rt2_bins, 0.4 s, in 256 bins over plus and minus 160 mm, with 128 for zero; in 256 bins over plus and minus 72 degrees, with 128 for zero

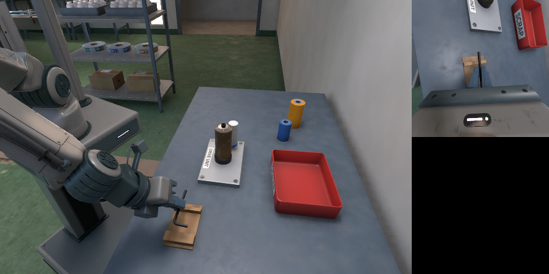R 527 -16 62, 26 57 -78, 85 25 47, 5. Camera 792 -283 523, -45 67 -59, 84 54 -3

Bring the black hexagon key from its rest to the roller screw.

0 132 193 178 158 168 98 255
